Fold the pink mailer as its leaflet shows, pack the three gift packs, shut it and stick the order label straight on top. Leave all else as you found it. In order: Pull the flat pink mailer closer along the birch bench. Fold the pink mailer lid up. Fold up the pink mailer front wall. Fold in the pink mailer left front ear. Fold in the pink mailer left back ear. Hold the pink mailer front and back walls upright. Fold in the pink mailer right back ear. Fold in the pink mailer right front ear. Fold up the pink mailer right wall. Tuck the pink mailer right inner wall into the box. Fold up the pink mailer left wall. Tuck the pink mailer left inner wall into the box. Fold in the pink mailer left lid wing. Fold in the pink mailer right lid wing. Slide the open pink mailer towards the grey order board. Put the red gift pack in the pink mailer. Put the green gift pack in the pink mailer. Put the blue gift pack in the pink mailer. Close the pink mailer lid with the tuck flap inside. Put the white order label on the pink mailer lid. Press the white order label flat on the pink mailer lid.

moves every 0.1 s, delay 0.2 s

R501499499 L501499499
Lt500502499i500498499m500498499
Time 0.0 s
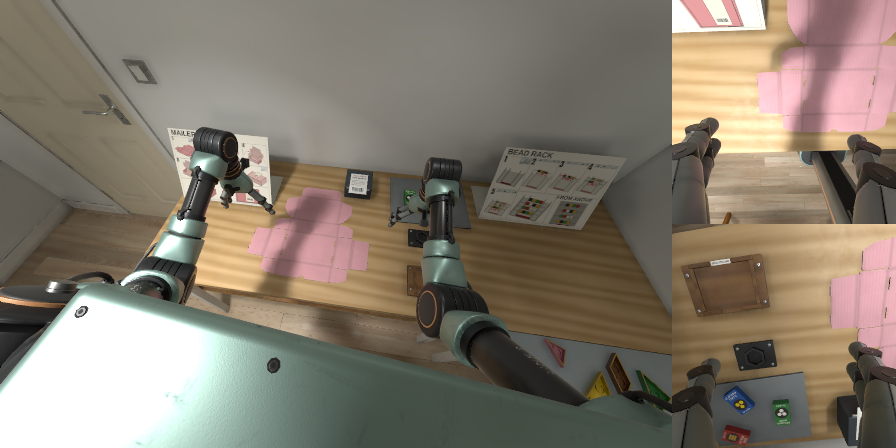C557 R566659351500600500403500522126t500425646i512574647m488574647e555611273 L434645360500600500598500478126t500575645i512426647m488426647e417613286 E513557

Lt500510494i500490495m500490495
R500499498 Lt500519488i500480489m500480489
Lt500523482i500475484m500475484
Lt500519485i500480486m500480486
Lt500511490
hold
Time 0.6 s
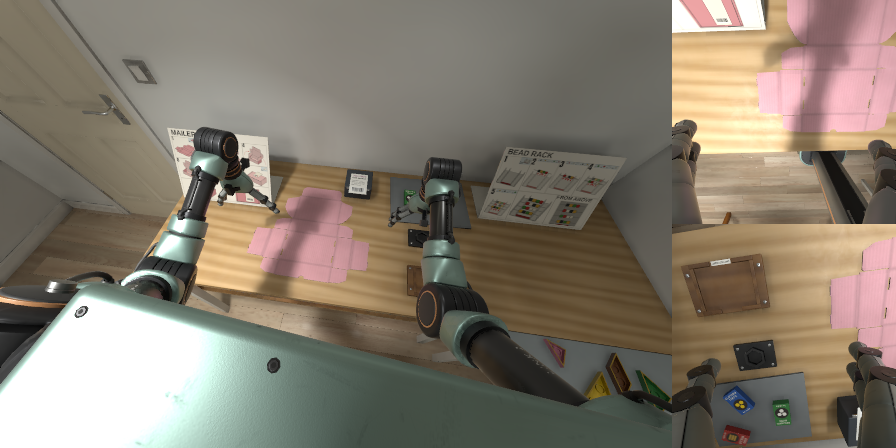C557 R566658351500600500403500522126t500425646i512574647m488574647e555611273 L434646360500600500598500478126t500597630i512403633m488403633e417613287 E513557

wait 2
Rt500498499i500503499m500503499
Rt500490494i500510495m500510495 L500498498
Rt500481487i500520488m500520488
Rt500476482i500525484m500525484
Rt500481485i500521486m500521486
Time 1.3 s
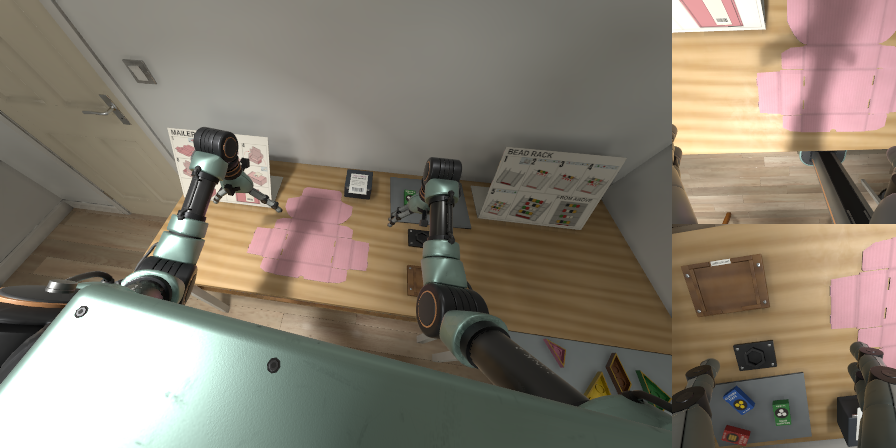C557 R566659351500600500402500522126t500420643i512579645m488579645e555611273 L434645360500600500598500478126t500602626i512398629m488398629e416613286 E513557

hold
hold
hold
R501499500501500501500t500501500i500499500m500499500 L502499500500502500500t500499501
R502500505502501504500t500509508i500489506m500489506 L508500506501511496500t500491508i500510506m500510506
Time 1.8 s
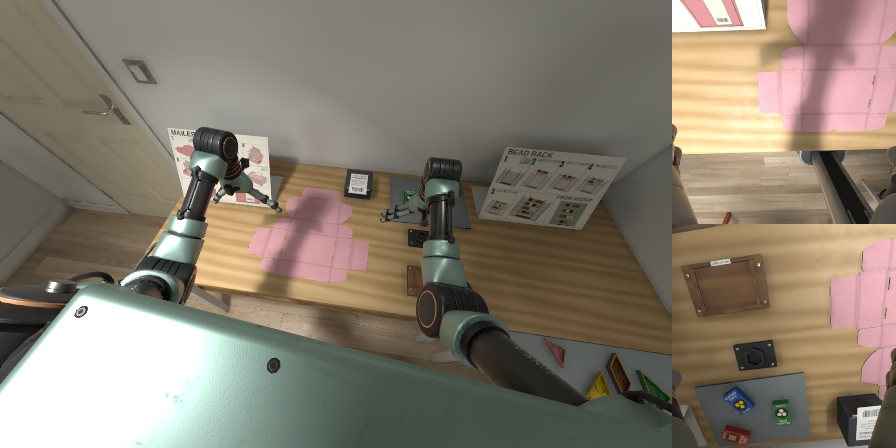C557 R566659351500600500402500522126t500398626i512602629m488602629e555611273 L434645360500600500598500478126t500602626i512398629m488398629e417613286 E513557

R503500511504501507500t500512510i500487508m500487508 L515502513503522493500t500488510i500513508m500513508
R504497514505502509500t500512510i500489507m500489507 L520501518504527491500t500488510i500513508m500513508
R504494513505502510500t500513510i500490507m500490507 L521500518505528491500t500487509i500511507m500511507
R505491512505503510500t500512508i500489507m500489507 L520497517506527491500t500488508i500513508m500513508
R504489511505503510500t500512508i500486509m500486509 L520496516507527491500t500488508i500512508m500512508
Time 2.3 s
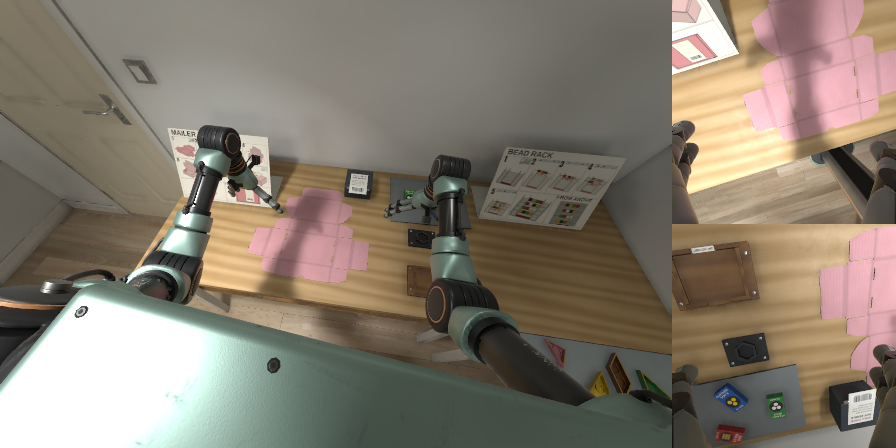C557 R567658357488599506404487524126t500411637i512589638m488589638e561610275 L441646367512599502582491444126t500589637i512412637m488412637e420612291 E513557

R504488511505503510500t500513506i500486507m500486507 L520494516508527491500t500490506i500511507m500511507
R505489511505504510500t500510503i500487504m500487504 L520494516509527492500t500491504i500510504m500510504
R506489511505504510500t500509502i500487502m500487502 L521493517510527492500t500491502i500512502m500512502
R506490510505504509500t500504500i500488500m500488500 L522493517511526492500i500511501m500511501
R506489510504504509500i500488500m500488500 L522493516512525492500t500496500i500513500m500513500
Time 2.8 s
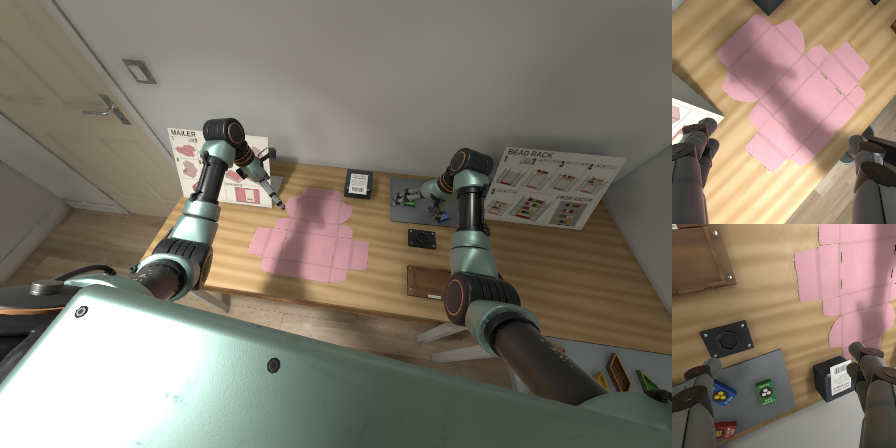C557 R568652364471594516410468528123t500429645i512569647m488569647e570607277 L453644377530595506543492410126t500573646i512429646m488429646e425610297 E513557

R507490510504505509500t500503500i500488500m500488500 L522494515512525492500t500496500i500512500m500512500
R508490510504505509500t500510500i500488500m500488500 L522493515514525493500t500491500i500512500m500512500
R508490509504505509500t500511500i500488500m500488500 L522493515515524493500t500490500i500512500m500512500
R508489509504505509500t500510500i500488500m500488500 L523493516516524493500t500491499i500512500m500512500
R508491508504506509500t500509500i500488500m500488500 L524493516517524493500t500492499i500512500m500512500
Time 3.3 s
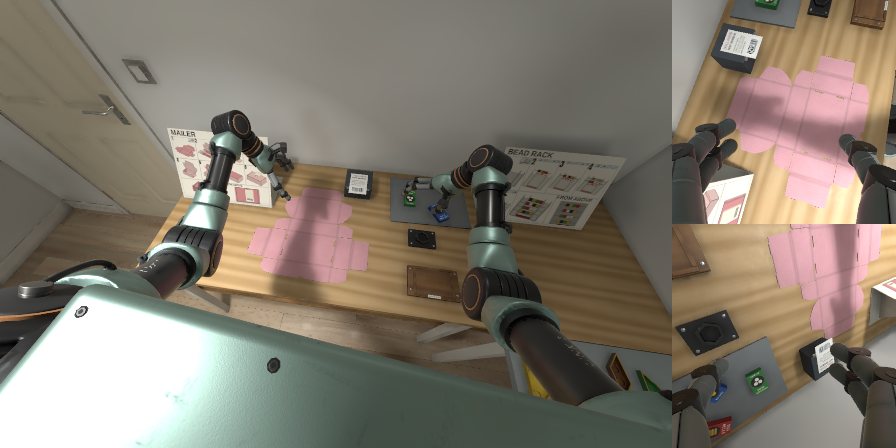C557 R572647370458587525419452533096t500438646i512551647m488551647e577605278 L464641386546588510499511401098t500562646i512447647m488447647e430607302 E513557

R510491509504506509500t500508500i500488500m500488500 L523494515517523494500t500492500i500512500m500512500
R510491509504506509500t500509500i500488500m500488500 L523494514518522494500t500491500i500505500m500505500
R511491508504505508500t500510500i500488500m500488500 L523493514519521494500t500490500i500505500m500505500
R511491507504505508500t500511500i500488500m500488500 L523493514520520495500t500490500
R511490507504506508500t500511500i500488500m500488500 L523491514521520495500t500490500
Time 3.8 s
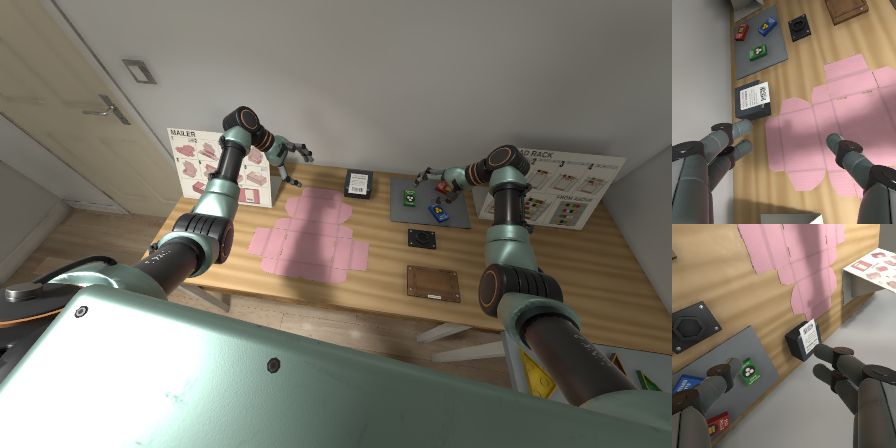C557 R576643376448577536432437537066t500451646i512534647m488534647e583602278 L477638395561578514462543418073t500550646i512460647m488460647e436603307 E513557

R512489507504506509500t500510500i500495500m500495500 L523491513521520495500t500496500i500506500m500506500
R513488507504506509500t500512500i500495500m500495500 L523489513522519496500t500498500i500501500m500501500
R513486507504506508500t500512500i500497500m500497500 L524487513523518496500t500494500i500504500m500504500
R513485506503507508500t500513500 L523486512524517497500t500497500i500498500m500498500
R512484506503506508500t500504499i500496499m500496499 L521486511523516497500t500498500
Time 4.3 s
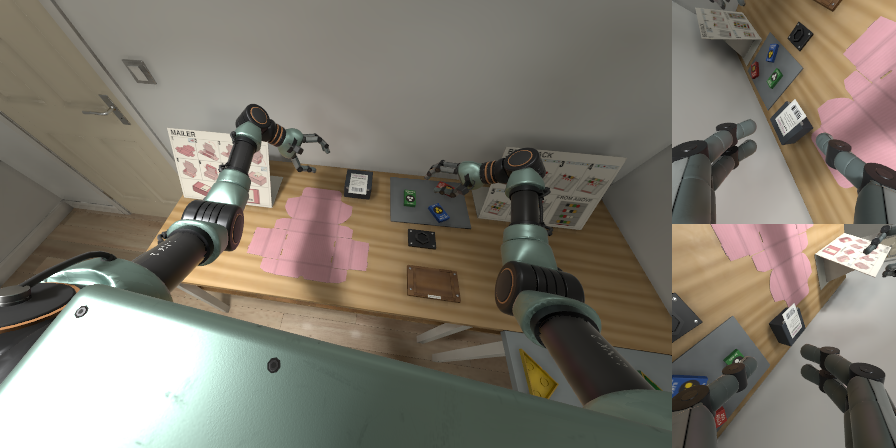C557 R582637381441566547446425539039t500468646i512524647m488524647e589599278 L490633403572566518444572458060t500541646i512464647m488464647e442598312 E513557

R508489503t500511496i500490497m500490497 L513491506515510498500
R503495500501501501500t500504499i500498500m500498500
Rt500511497i500494498m500494498 L500498498
R498499498t500499502i500505502m500505502
hold
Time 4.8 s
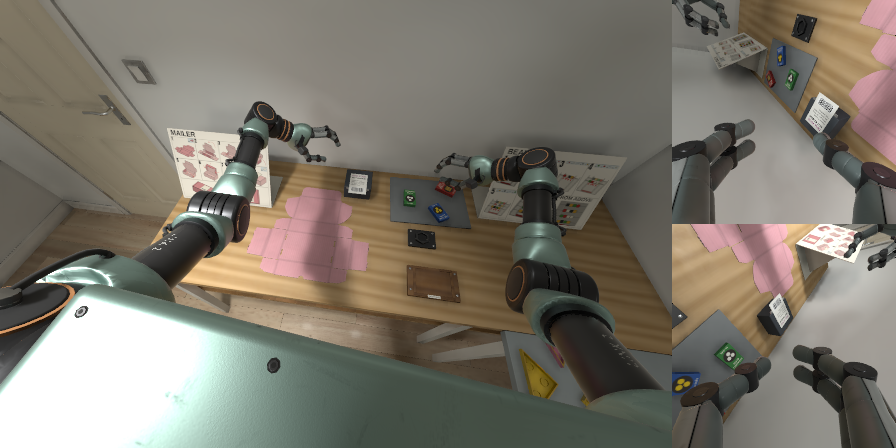C557 R586633383440561552454420540021t500479644i512518645m488518645e592598278 L496629407577560521442580484059t500539646i512462647m488462647e444595314 E513557

Rt500495502
R499498498
R498498497i500501500m500501500 L499498497
hold
L499498497
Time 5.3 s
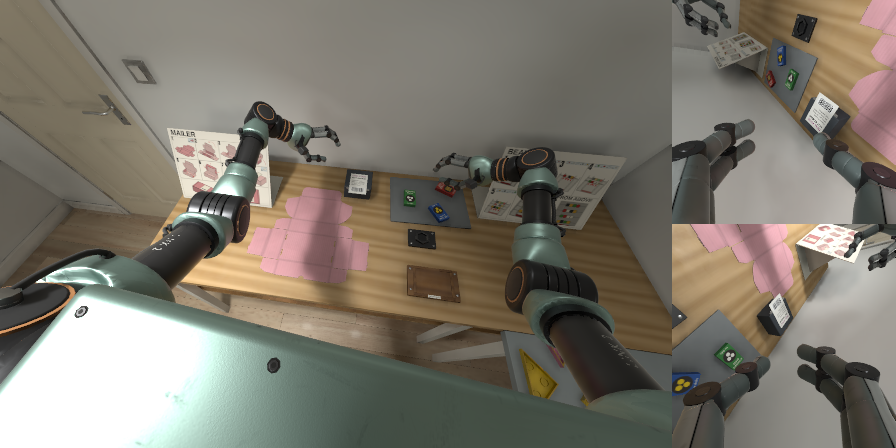C557 R586632383440561552454420540027t500477645i512521647m488521647e592598278 L496629406577560521442580484059t500539646i512462647m488462647e444595314 E513557

hold
hold
B498502501
B493510503
B485521505
B477532508
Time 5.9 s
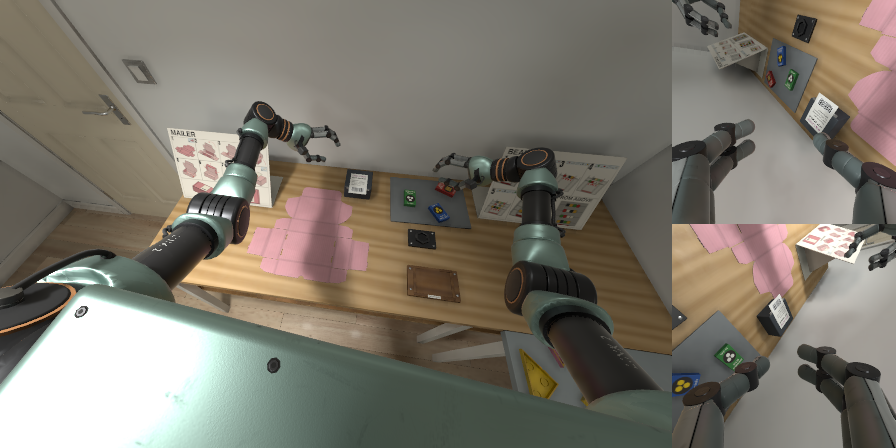C557 R585633383439561552454420540028t500477645i512522647m488522647e590599277 L496629406577560521442580484059t500539646i512462647m488462647e442596313 E513557

B470541511
B466547513
B463550514
B464548514
B467545513
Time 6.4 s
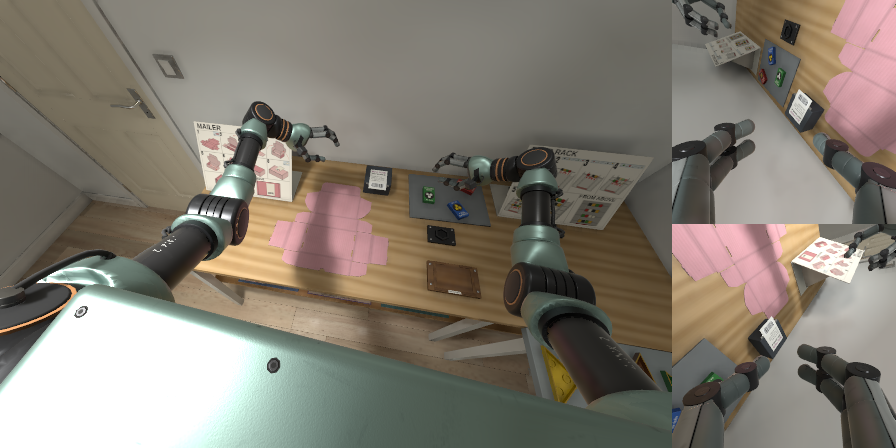C557 R585632382440561552454420539028t500477645i512522647m488522647e588599276 L495629406577560521442580484059t500539646i512462647m488462647e440596312 E513557

B472538511
B478530508
B485521506
hold
hold
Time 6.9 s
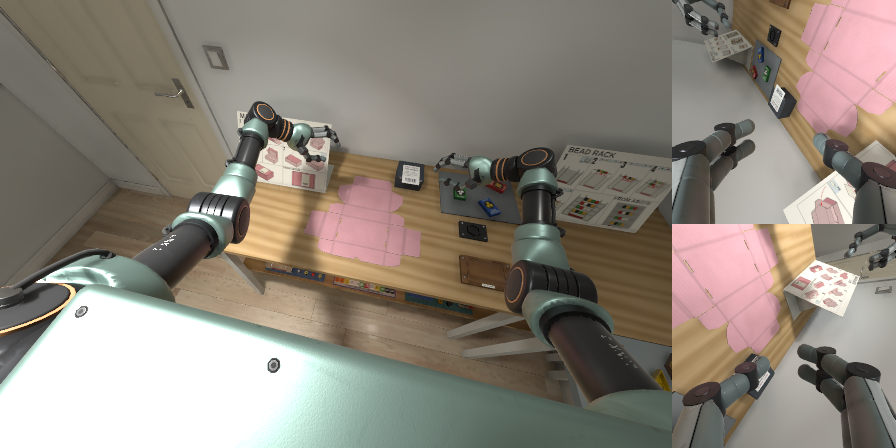C557 R586632383440561552454421540028t500477645i512522647m488522647e592598278 L496629406577560521442580484059t500539646i512462647m488462647e445595314 E513557

hold
hold
hold
hold
hold
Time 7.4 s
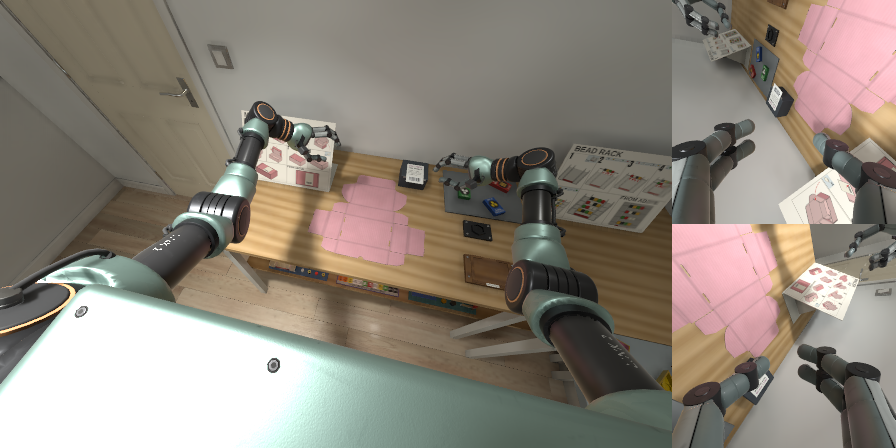C557 R585633383439561552454420540028t500477645i512522647m488522647e590598277 L495629406577560521442580484059t500539646i512462647m488462647e443596313 E513557

hold
hold
hold
hold
R499499498 L499500498
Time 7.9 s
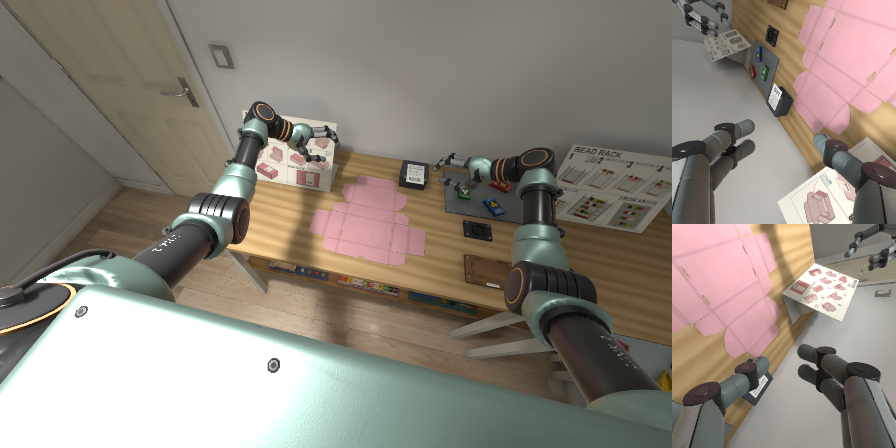C557 R586632383440561552454420540028t500477645i512522647m488522647e592598278 L496629406577560521442580484059t500539646i512462647m488462647e444596314 E513557

R498503497e500502502 L498503497e501502502
R499508498e500507503 L499508497e501507502
R500513499e500512503 L500513498e501512503
R500517499e500516503 L500518499e501515503
R500523499e500519502 L500523499e501518502
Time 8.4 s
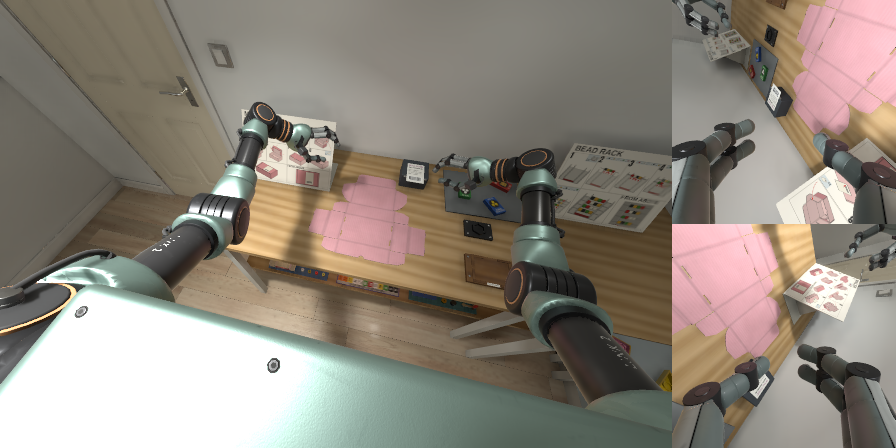C557 R586633383440561552454420539028t500477645i512522647m488522647e592599278 L496629406577560521442580484059t500539646i512462647m488462647e444597314 E513557

R500527498e499519503 L500526499e502519502
R499523498e499518503 L500523498e502518502
R499519498e500518503 L499519498e501517502
R499518499e500518503 L499518498e501517502
R500520499e500518503 L500520498e501518503
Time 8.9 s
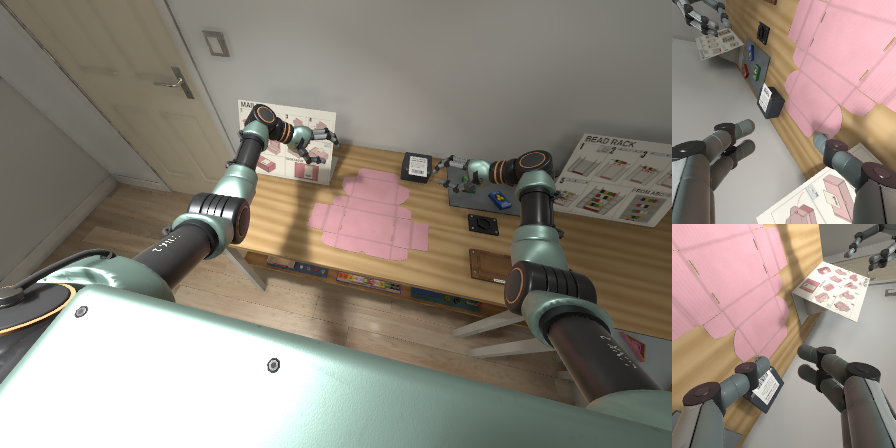C557 R586634383439561552454420540028t500477645i512522647m488522647e591600278 L496631406577560521442580484059t500539646i512462647m488462647e444597314 E513557

R500519499e500518503 L500519499e501518502
R500519499e500519502 L500519499e501518502
R500520498e500520502 L499520498e501519502
R499519498e500519502 L500520498e501519502
R499519498e500518502 L500520498e501518502
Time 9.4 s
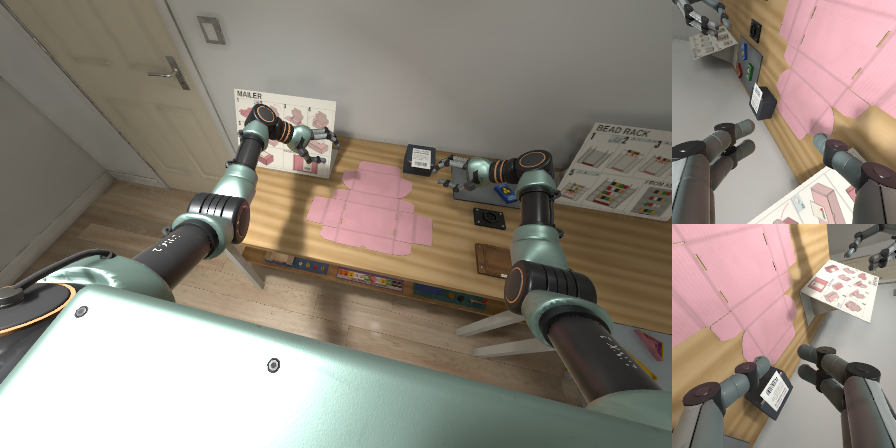C557 R586634383440561552454420540028t500477645i512522647m488522647e592600278 L496631406577560521442580484059t500539646i512462647m488462647e444597314 E513557

R499520498e500518503 L500519498e501518502
R500521499e500518503 L499520499e501518502
R500519499e500518503 L500519499e501518503
R499519499e500519502 L500520499e501518502
R499521498e500520502 L500521498e501519502
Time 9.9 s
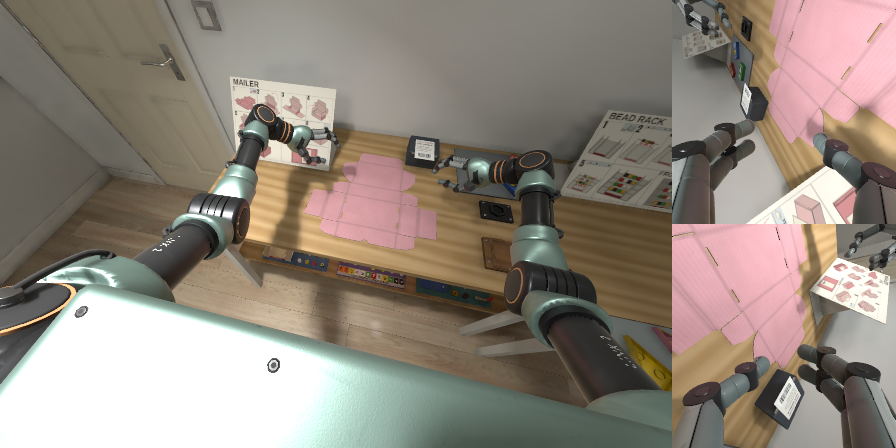C557 R586634383440561552454420540028t500477645i512522647m488522647e592600278 L496631406577560521442580484059t500539646i512462647m488462647e444597314 E513557

R499520498e500519502 L500519498e501519502
R500518499e500518502 L500518498e501518502
R500519499e500518503 L499519498e501518502
R500519499e500518502 L499520499e501518502
R500519498e500519502 L500519499e501518502
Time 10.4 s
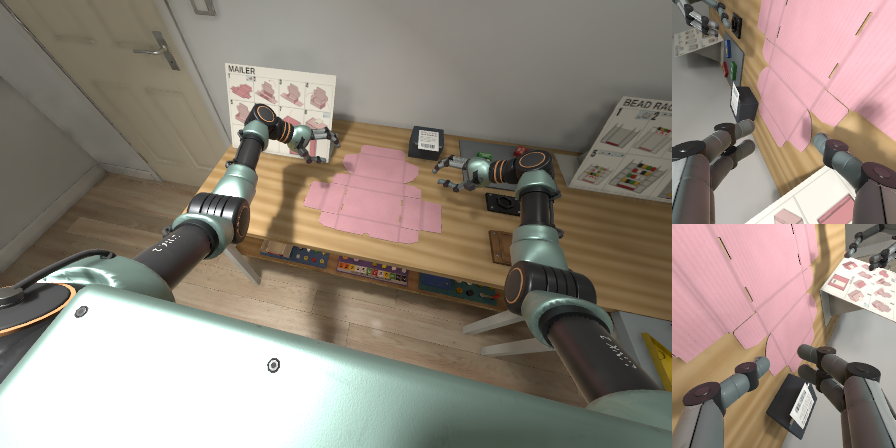C557 R586634383440561552454420540028t500477645i512522647m488522647e592600278 L496631406577560521442580484059t500539646i512462647m488462647e444597314 E513557

R500516498e500519502 L500515499e501518502
R499511498e500516502 L500511498e501516502
R499506499e500508502 L499506498e501508502
hold
hold
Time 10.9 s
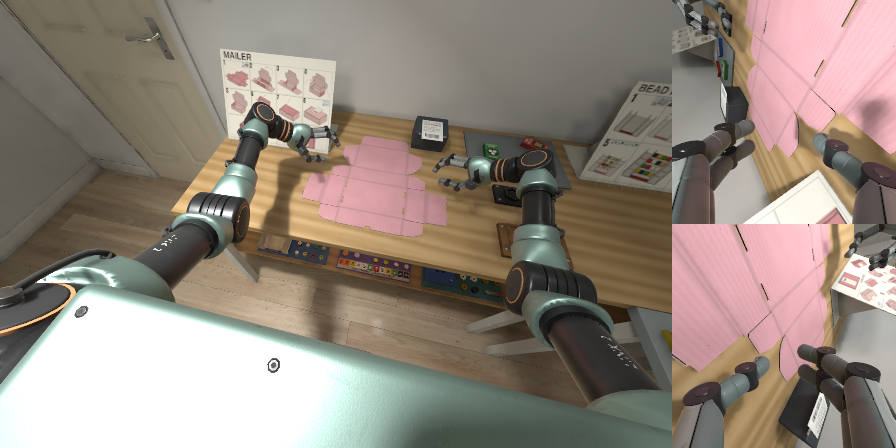C557 R586632383440561552454420540028t500477645i512522647m488522647e592599278 L496629406577560521442580484059t500539646i512462647m488462647e444596314 E513557

hold
hold
R500513503 L500513503
R501525507 L501526507
R500528507 L501529506
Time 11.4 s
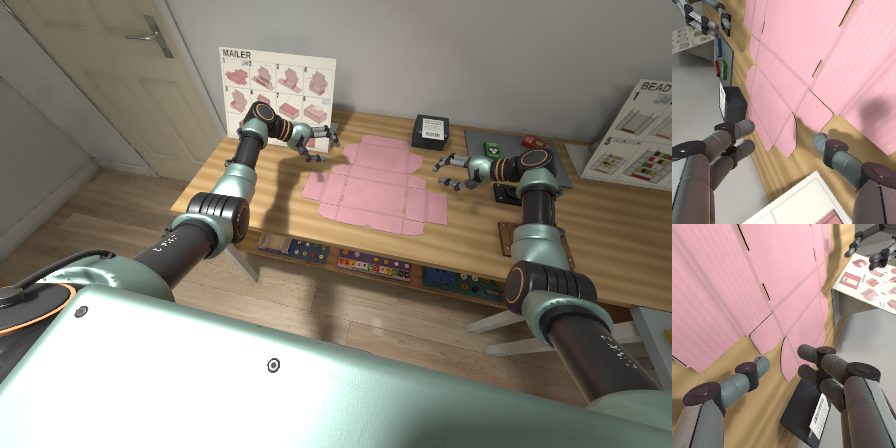C557 R586634384440561552454420539028t500477645i512522647m488522647e592598279 L496631407577560521442580484059t500539646i512462647m488462647e444595315 E513557

R500522504 L500522503
R499515499 L499515499501499501500
R499507496 L499508496
R498503489 L497503488
R496501481 L495501480500500500500
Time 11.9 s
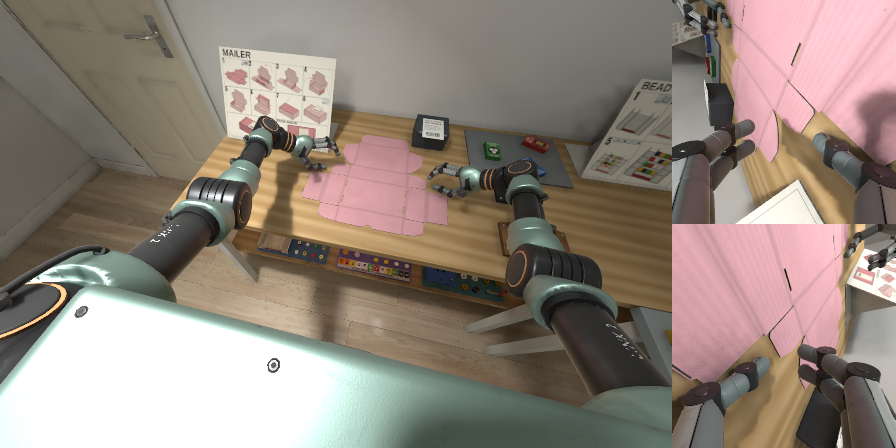C557 R586645386439560552454420539027t500477645i512522647m488522647e591593283 L496642409577560521442580484059t500538645i512462647m488462647e446590318 E513557

R494500475 L494500474
R494500472 L494499472t500503500
R494500472t500497501 L493500471
R493500472 L493500470t500503500
R493500472 L493500470
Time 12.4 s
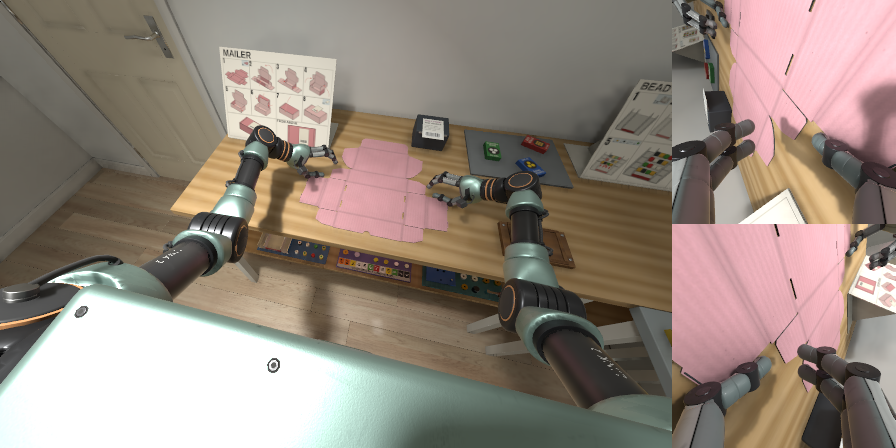C557 R583646374440561552454421539026t500478645i512522647m488522647e590608269 L493642397577560522442580484058t500538645i512462647m488462647e441606305 E513557

R493500472500500501500 L493500470
R493500471t500497501 L493500470t500503501
R493500471 L493500470
R494500471 L493500471t500504501
R494500472 L493501471
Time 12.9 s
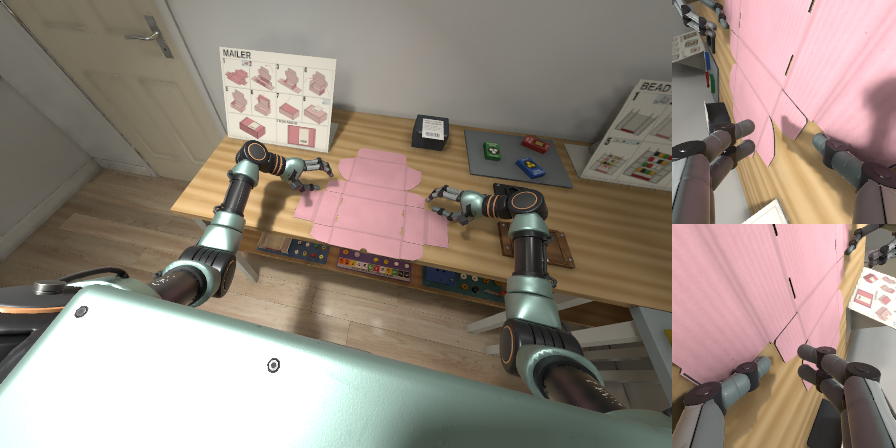C557 R580645360440560552454420539027t500477646i512522647m488522647e591616254 L490642382577560522442580484059t500538646i512462647m488462647e433616291 E513557

R493500472 L493501471t500504500
R493501472t500497500 L494500470
R494501474 L494500473
R495500479 L495501478t500504500
R497497487t500496501 L497498490t500504500
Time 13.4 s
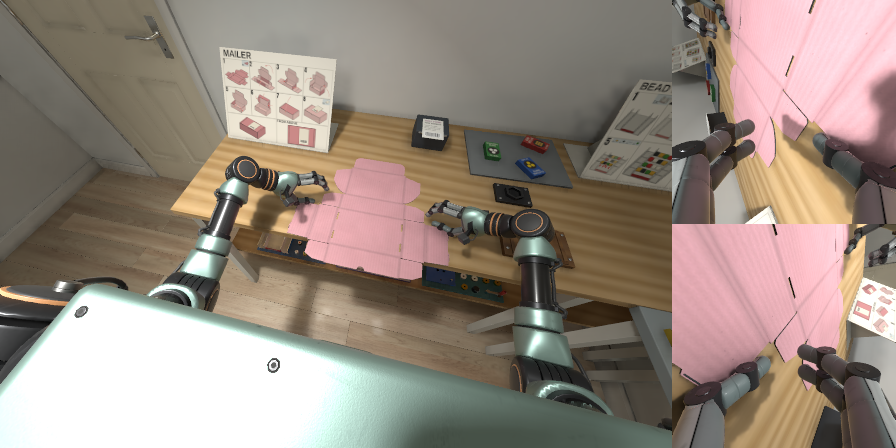C557 R577645347440560552454420539027t500478645i512522647m488522647e593621239 L487642368577560522442580484059t500539646i512462647m488462647e425620279 E513557

R499491495 L500494503499501500500
R500485500 L505492517499503501500
R500482499t500501500 L508493526500504501500t500499500
R500485497t500503500 L507495523500504501500t500497500
R500492497 L504497510
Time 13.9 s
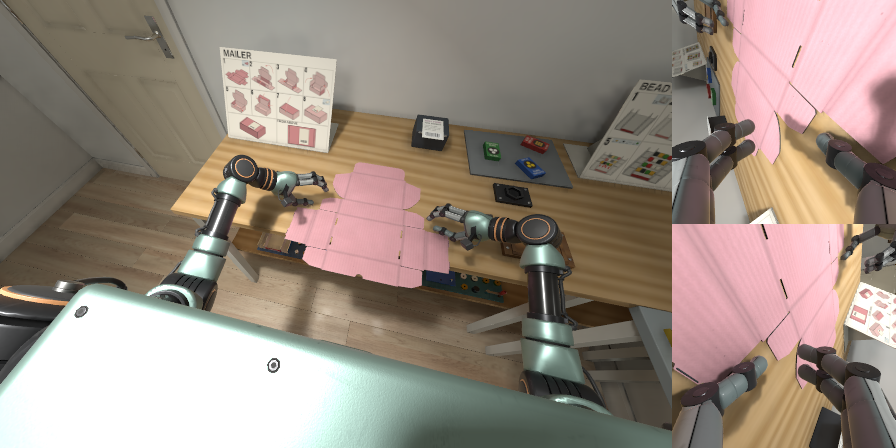C557 R576640344440560552454420540030t500474646i512522647m488522647e595620237 L488640372577561519441579486063t500542646i512462647m488462647e428619284 E513557

hold
L499499498
hold
hold
L500499500
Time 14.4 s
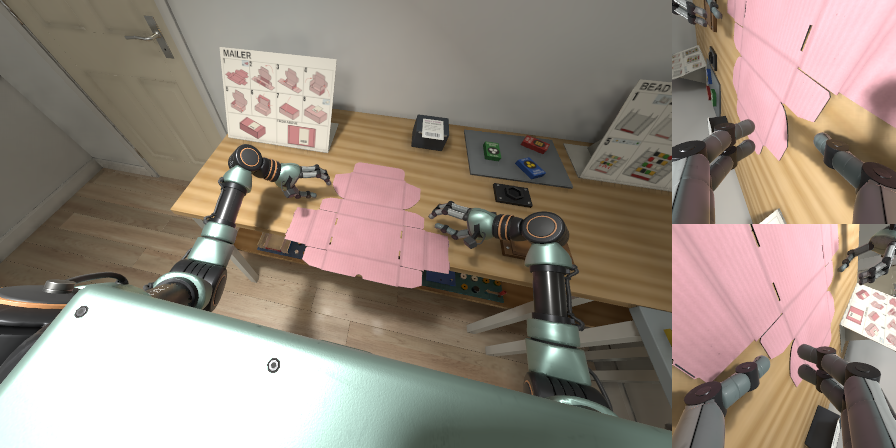C557 R576639343439560552454420539028t500477646i512522647m488522647e596620236 L489640375577561517440579487060t500539646i512462647m488462647e430618287 E513557

R500499500 L500499500
R500499500 L500499500
hold
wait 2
L500499500 B499500500
L500499502 B497500500
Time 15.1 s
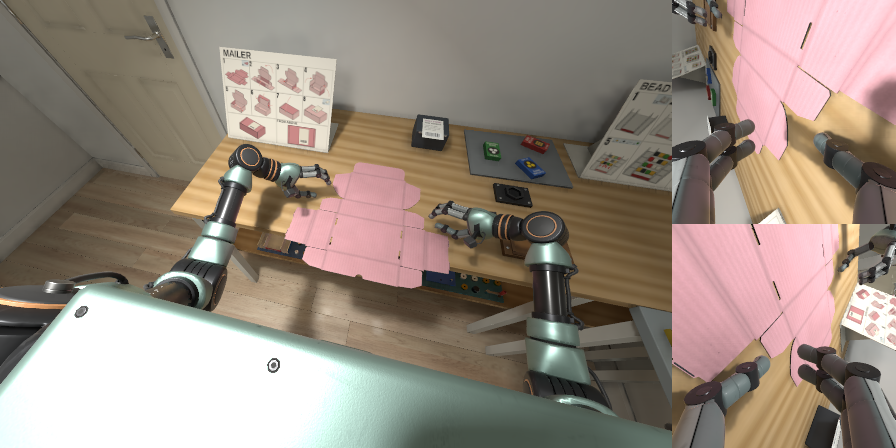C557 R576639343439560552454420540027t500477646i512522647m488522647e595620236 L489640375577561517440579487060t500539646i512462647m488462647e430617288 E513557

R500499499 L501499505 B495500500
L502499507 B492500500
L502498509 B489500500
L503498510 B487500500
L503498512 B486500500
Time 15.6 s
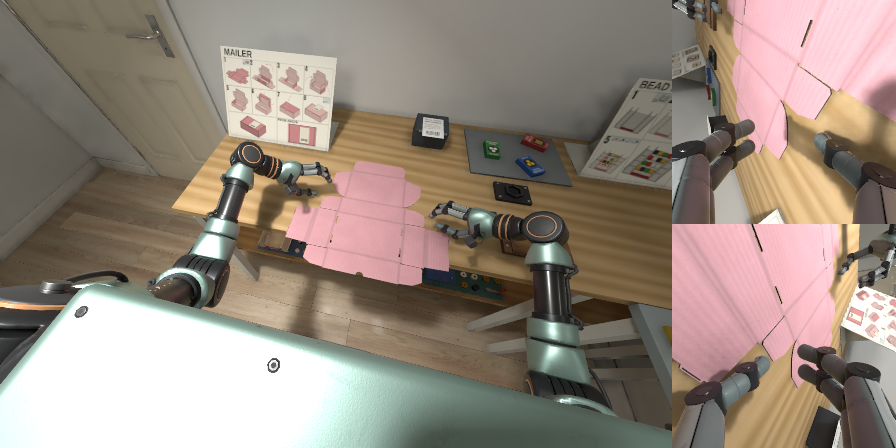C557 R576639343439560552454420540027t500477646i512522647m488522647e595620236 L489640378577561517440579487060t500539646i512462647m488462647e432616290 E513557

L503499514 B485500500
L503499515 B485501500
L504499513 B485501500
L503499512 B486500500
L503499511 B488500500
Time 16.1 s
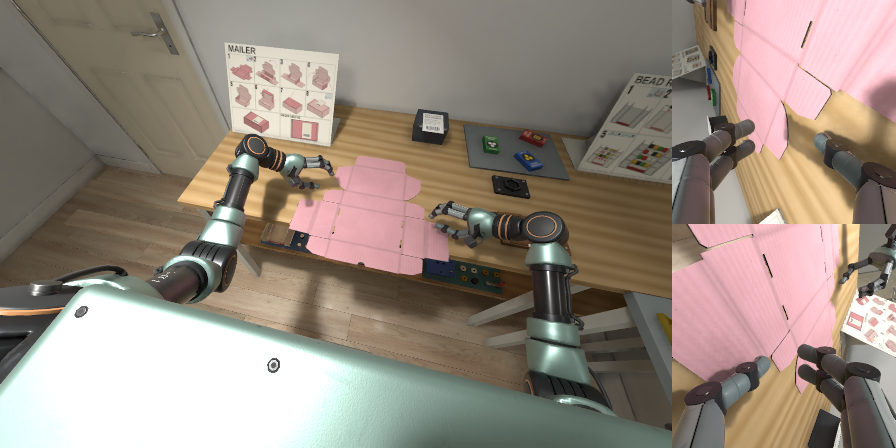C557 R576639343439560552454420539027t500477646i512522647m488522647e595620236 L491640386577561517440579487060t500539646i512462647m488462647e436612297 E513557

L503499509 B490500500
L502500507 B493500500
L500499504 B495500500
L500499501
hold
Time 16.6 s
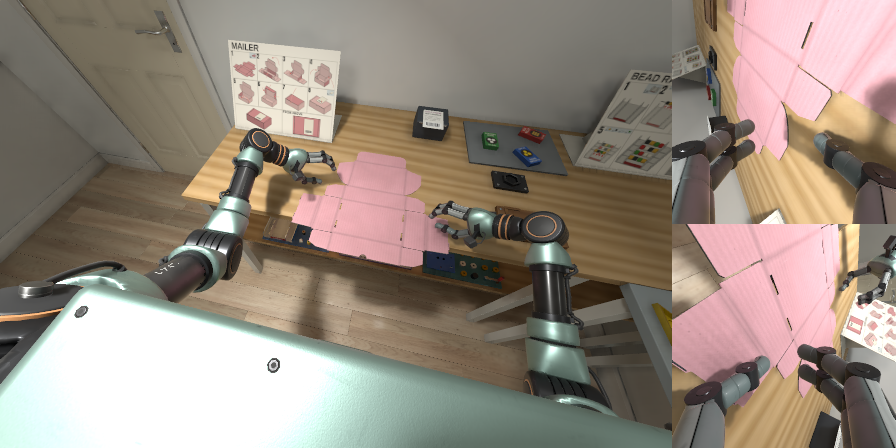C557 R576639343439560552454420539027t500477646i512522647m488522647e595620237 L493640391577561517440579487060t500539646i512462647m488462647e439609302 E513557

hold
hold
hold
R489499490505495497500 L505500512500502500500
R478499482509489493500 L511501524500504500500
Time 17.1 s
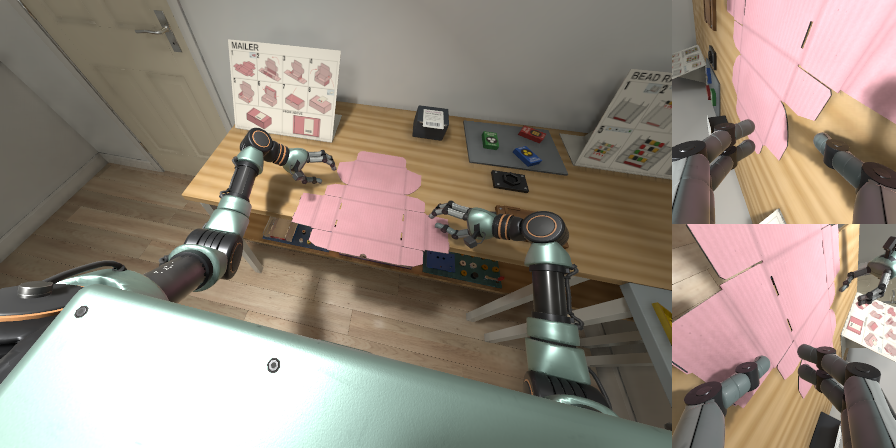C557 R576639343439560552454420539027t500477646i512522647m488522647e595620236 L493640391577561517440579487060t500539646i512462647m488462647e439609301 E513557

R474501479510487491500 L519500526500504500500
R474500480511487492500 L521501520500503501500
R474500479511487492500 L520499509
R474499479510486492500 L516498499
R474500479510486492500 L509499496500500500500
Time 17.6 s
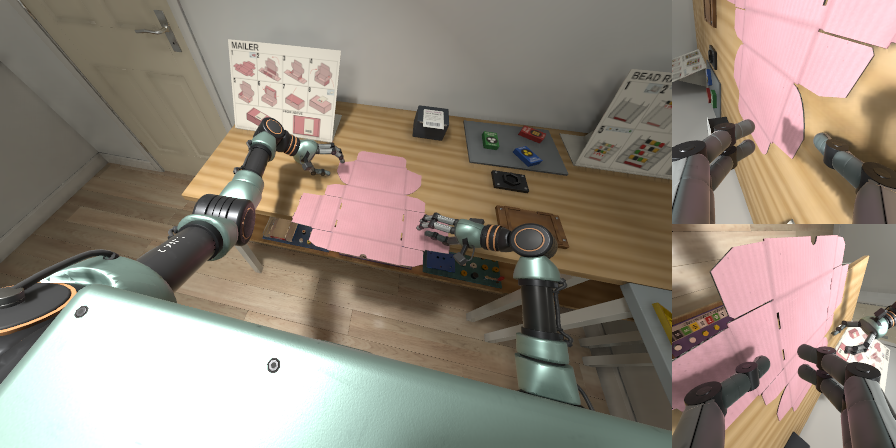C557 R563639333437560550437423513027t500477646i512522647m488522647e588624227 L502641401578562512439579490060t500539646i512462647m488462647e448595315 E513557

R473500479511487492500
R473501479511487491500
R474501479511487491500
R474503479510487492500
R475506480510487492500
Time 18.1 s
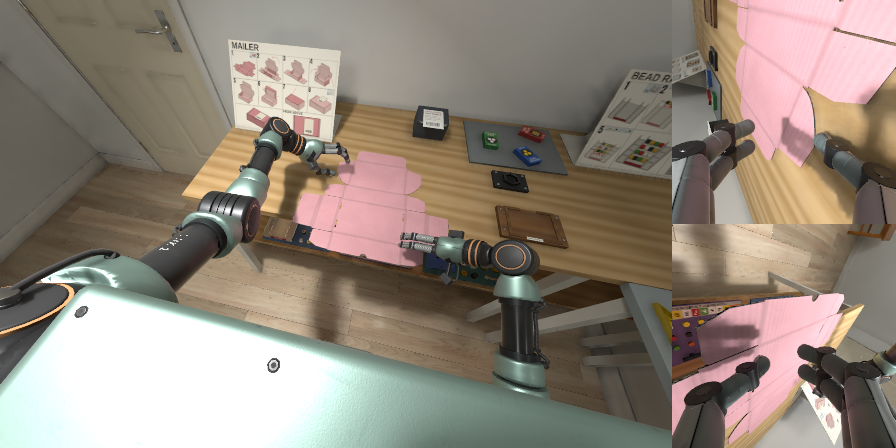C557 R550640323435561546426435482027t500477646i512522647m488522647e577627220 L504641401578562512439579490060t500539646i512462647m488462647e450595315 E513557

R482513486507490494500
R490520491504494497500
R496519496
R499515498
R500509499 L502499498
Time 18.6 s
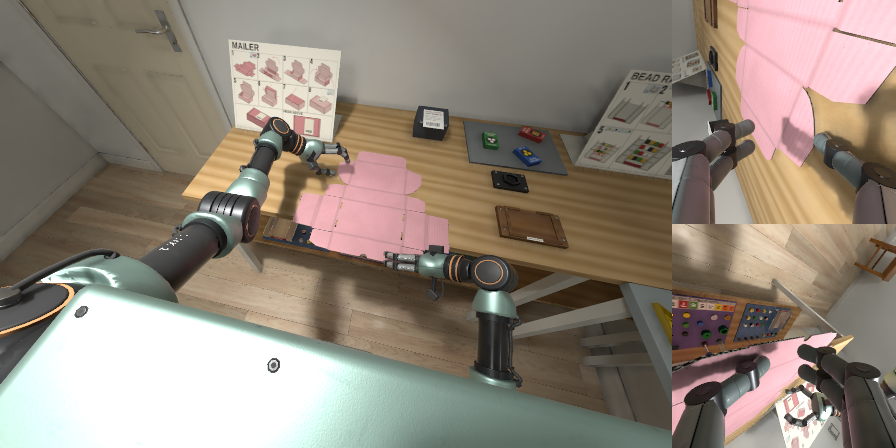C557 R542647316434561543425444464027t500477646i512522647m488522647e565628215 L504641401578562512439579490060t500539646i512462647m488462647e450595315 E513557

R500504499t500499499 L505499497
L516499493501500499500
L528498489501500498500
L532499487500500498500
R500498499 L529499489500500498500
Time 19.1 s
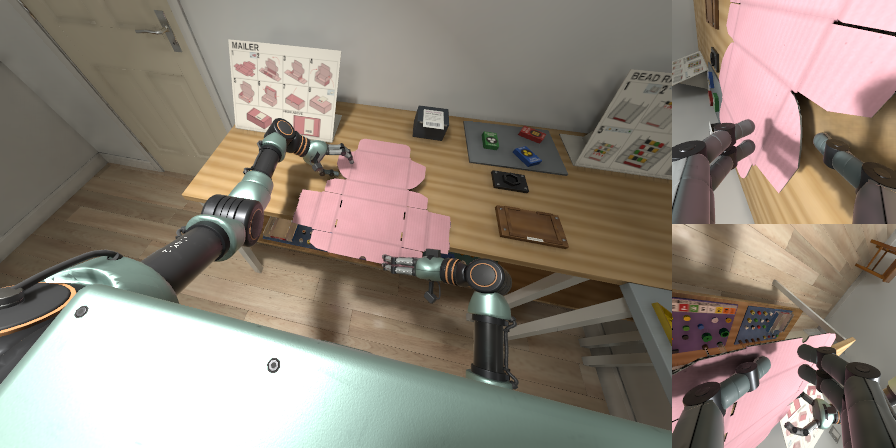C557 R542650316434561543425444465027t500478645i512522647m488522647e565628214 L511641398579560512440580491060t500539646i512462647m488462647e453598313 E513557

R500490499 L517499493
R500482502501500500500t500499501
R498478516505500499500
R495480532508500498500
R493487544511499498500
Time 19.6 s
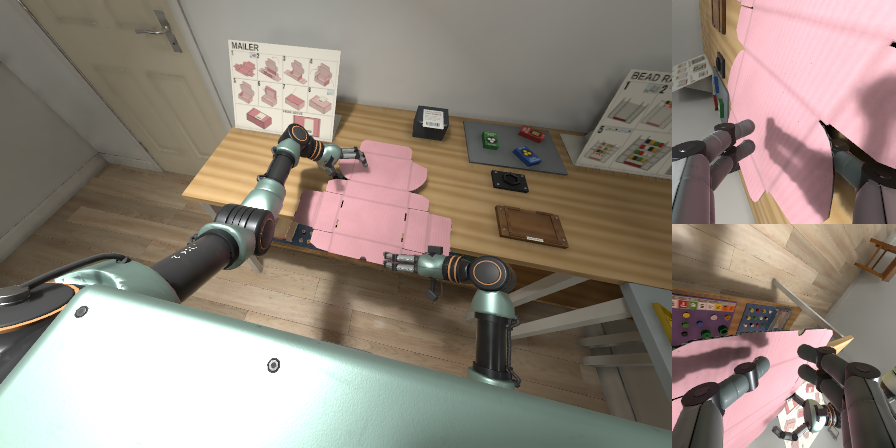C557 R541644319434560545425445463028t500476645i512522647m488522647e565628217 L519641396580559513442581491060t500539646i512462647m488462647e456600311 E513557

R494496547512499499500
R494502544512500499500
R495505538511500498500
R497511522 L500498498
R499518507 Lt500499500
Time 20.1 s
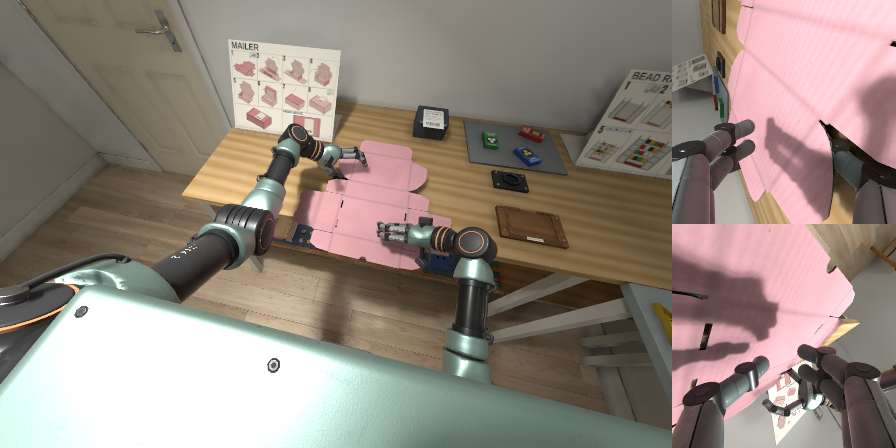C557 R538642342435552555424456452028t500476646i512522647m488522647e558628234 L519641396580559512442581490060t500539646i512462647m488462647e456600310 E513557

R500521499
R501522497
R500520496499500500500
Rt500495502
Rt500492503 Lt500497499
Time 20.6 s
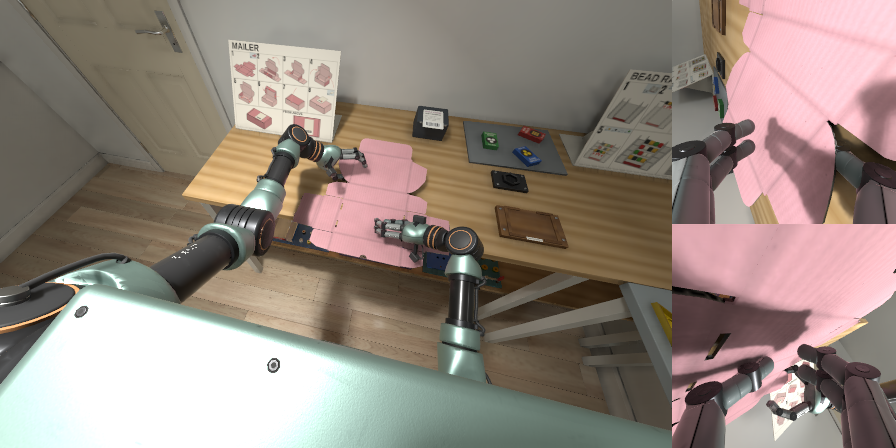C557 R539648346436549558424459450022t500483643i512522647m488522647e558628235 L519641396580559512442581491061t500541646i512462647m488462647e456600311 E513557

Rt500490504 Lt500496499
Rt500489504 L500497499501501499500t500499500i500504500m500504500
R497516493t500487504 L499496496505504495500i500505500m500505500
R497517494t500486505 L498494492509507491500t500500501
Rt500485505 L498494490511508489500t500499500i500505500m500505500
Rt500483505 L498495489511509488500t500499500i500501500m500501500
